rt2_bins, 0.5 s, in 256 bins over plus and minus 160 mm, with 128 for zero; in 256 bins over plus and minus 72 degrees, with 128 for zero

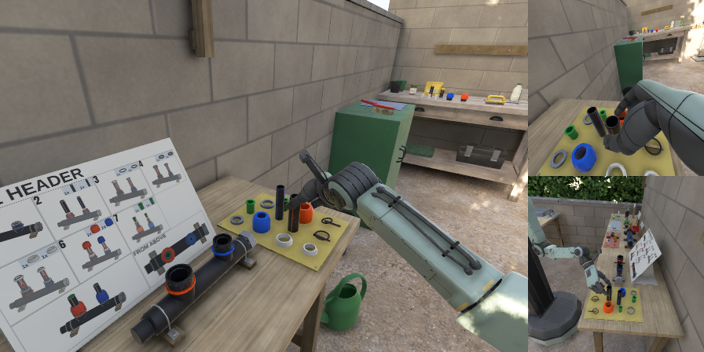R 667 -167 100, 70 10 -71, 14 -99 0, 29, tips 19 23 148, 20 90 150, 8 52 90, -13 48 80. Base. Camera 287 359 475, 63 -65 -43, -71 -70 2

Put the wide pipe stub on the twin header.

0 128 128 128 128 128 128 218 128 135 129 128 120 128 128 128 128 128 128 128 128 128 128
